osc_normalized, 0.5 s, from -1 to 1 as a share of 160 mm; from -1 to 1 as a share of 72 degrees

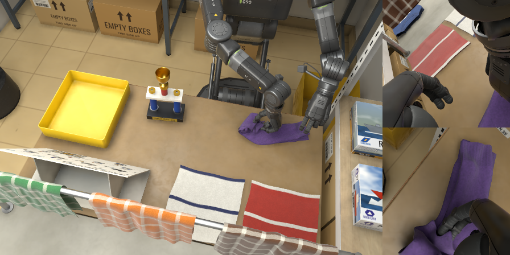R 512 69 34, -6 -56 -82, 9 82 -57, 28, tips 15 26 124, 24 69 125, 6 68 125, -10 41 62, -22 39 57. L 547 224 127, 0 0 -100, -96 28 0, 44, tips 15 -17 124, 24 -76 125, 6 -76 125, -10 -40 66, -21 -39 59. Base. Camera 1293 -111 1173, -53 -7 -84, -14 99 1

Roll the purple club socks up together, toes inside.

[0.000, 0.016, 0.045, 0.030, 0.000, -0.001, 0.45, 0.000, 0.000, 0.000, 0.004, -0.008, -0.002, 0.005, -0.008, -0.001, 0.000, 0.003, 0.017, 0.000, 0.000, 0.000, 0.000, 0.000, 0.000, 0.000, 0.000, 0.000, 0.08, 0.000, 0.000, 0.000, 0.000, 0.000, 0.000, 0.000, 0.000, 0.000, 0.000, 0.000, 0.000, 0.000, 0.000, 0.000, 0.000, 0.000, 0.000]
